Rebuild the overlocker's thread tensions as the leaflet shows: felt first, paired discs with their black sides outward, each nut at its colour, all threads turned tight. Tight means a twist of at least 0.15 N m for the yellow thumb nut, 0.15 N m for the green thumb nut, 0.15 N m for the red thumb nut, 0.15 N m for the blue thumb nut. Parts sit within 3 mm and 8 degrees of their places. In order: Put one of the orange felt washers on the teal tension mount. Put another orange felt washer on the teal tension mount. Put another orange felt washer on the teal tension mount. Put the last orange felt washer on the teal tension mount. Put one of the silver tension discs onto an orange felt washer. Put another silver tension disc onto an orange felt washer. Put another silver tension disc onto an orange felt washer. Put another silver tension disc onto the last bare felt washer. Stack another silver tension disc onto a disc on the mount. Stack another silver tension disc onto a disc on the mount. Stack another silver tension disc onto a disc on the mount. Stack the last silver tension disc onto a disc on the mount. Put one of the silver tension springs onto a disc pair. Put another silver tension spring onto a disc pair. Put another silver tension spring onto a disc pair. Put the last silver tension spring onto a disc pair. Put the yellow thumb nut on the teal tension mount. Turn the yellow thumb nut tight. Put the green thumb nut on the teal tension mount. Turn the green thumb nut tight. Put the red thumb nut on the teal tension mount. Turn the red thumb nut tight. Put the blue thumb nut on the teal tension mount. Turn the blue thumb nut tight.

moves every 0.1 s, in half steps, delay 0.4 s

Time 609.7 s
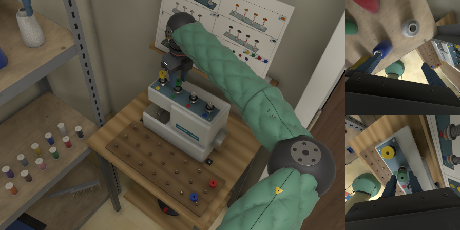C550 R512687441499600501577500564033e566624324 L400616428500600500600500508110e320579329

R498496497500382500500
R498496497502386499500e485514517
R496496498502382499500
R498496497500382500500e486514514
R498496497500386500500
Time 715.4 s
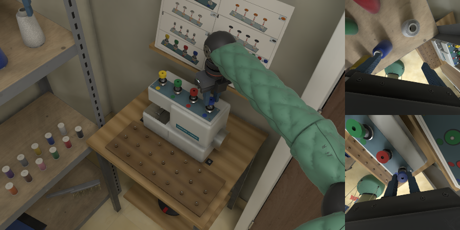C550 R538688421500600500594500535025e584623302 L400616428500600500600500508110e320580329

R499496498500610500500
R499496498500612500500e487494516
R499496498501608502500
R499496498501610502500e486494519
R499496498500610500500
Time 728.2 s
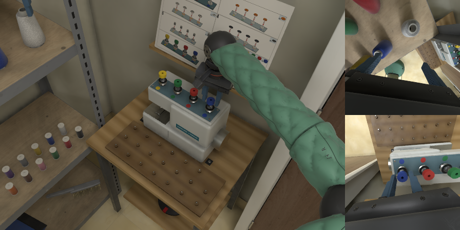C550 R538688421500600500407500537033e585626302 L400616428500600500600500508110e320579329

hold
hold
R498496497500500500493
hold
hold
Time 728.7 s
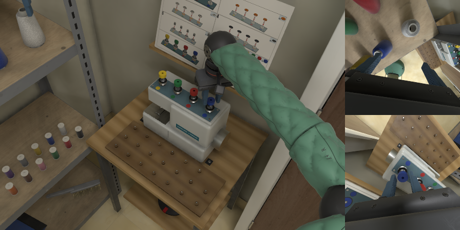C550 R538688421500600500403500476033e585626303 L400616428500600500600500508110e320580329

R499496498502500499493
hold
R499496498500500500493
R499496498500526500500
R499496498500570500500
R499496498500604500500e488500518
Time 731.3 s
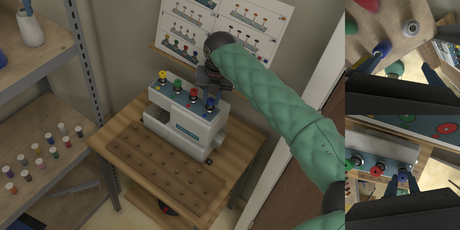C550 R538688421500600500597500475026e584622302 L400616428500600500600500508110e320580329

R499496498500618500500e487492516
R499496498500614500500
R498496497500616500500e487494516
R496496498500606500500
R496494498500580500500
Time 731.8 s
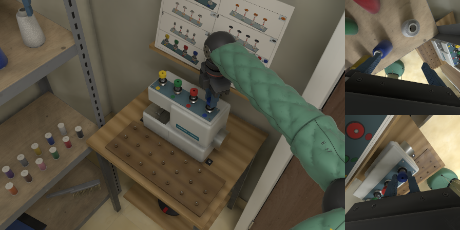C550 R538688421500600500526500403026e584620302 L400616428500600500600500508110e320579329

R497494499500554500500
R497494499500532500493e486496519
R499494498502518499500
R499494498502510499500
hold
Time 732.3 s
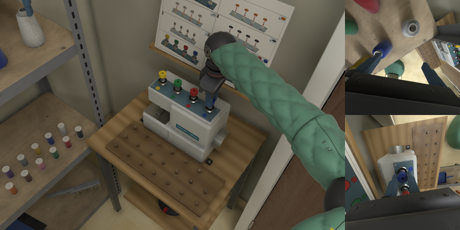C550 R538688421500600500444499417025e583618302 L400616428500600500600500508110e320580329

hold
hold
hold
R499494498500500500515
hold
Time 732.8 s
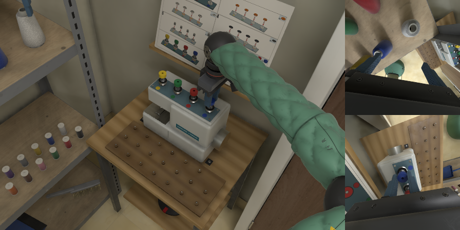C550 R538688421500600500435500424025e583617302 L400616428500600500600500508110e320579329

hold
hold
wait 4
R497488495
R496470493
R487448484
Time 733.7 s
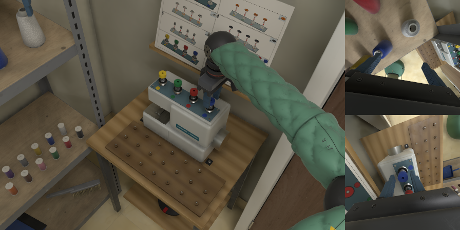C550 R538688421500600500435500424040e583617302 L400616428500600500600500508110e320579329

R475428469
R461424449e501478490
R452436434e505478482
R442448423
R440462420
R441472421
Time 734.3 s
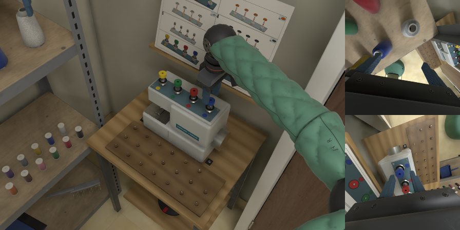C550 R537681419500600500435500424040e584615300 L400616428500600500600500508110e320579329

R444482427
R451486437
R459490445e499492498
R468494459e493474500
R477494472e486452500
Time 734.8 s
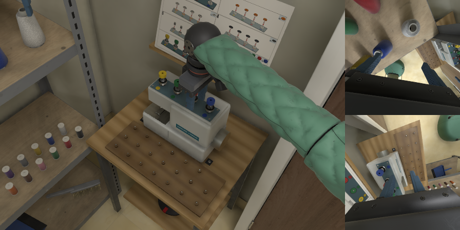C550 R522668400500600500435500424040e589612291 L400616427500600500600500508110e320580329

R486496483e482452502
Re486472507
R497496495
hold
hold
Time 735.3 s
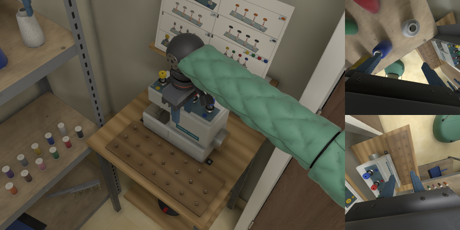C550 R513666388500600500435500424040e590608287 L400616428500600500600500508110e320579329

hold
R498496497
hold
hold
hold
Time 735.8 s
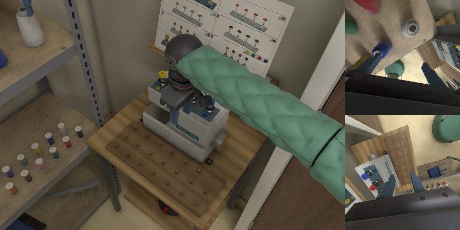C550 R513666387500600500435500424040e589604286 L400616428500600500600500508110e320580329

hold
hold
hold
hold
hold
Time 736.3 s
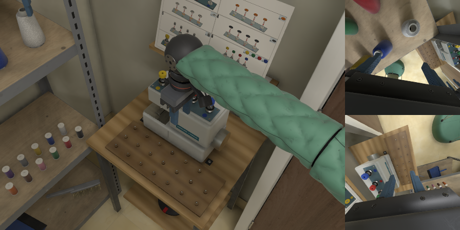C550 R512666387500600500435500424040e589604286 L400616428500600500600500508110e320580329

hold
hold
hold
hold
hold
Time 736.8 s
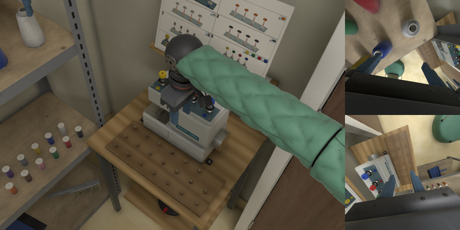C550 R513666387500600500435500424040e589604286 L400616428500600500600500508110e320580329

done
